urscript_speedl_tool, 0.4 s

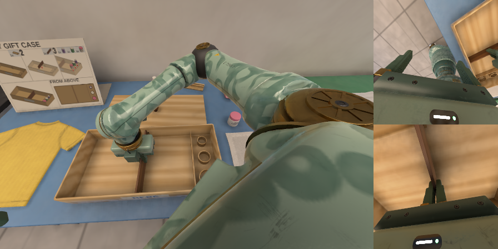R -156 446 192, 0 100 -1, 100 0 6, 5. L -342 257 -34, -1 100 0, 67 0 74, 110. Base. Head -48 52. Camera 489, 0 79 61, 100 0 0

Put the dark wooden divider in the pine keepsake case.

speedl(in_tool([-0.002, 0.001, 0.002, 0.00, 0.00, 0.00]), a=5) # right
rq_move(189) # right
speedl(in_tool([0.000, 0.000, 0.000, 0.00, 0.00, 0.00]), a=5) # left
rq_move(0) # left
set_base([0.000, 0.000, 0.000])
set_head([0.00, 0.00])
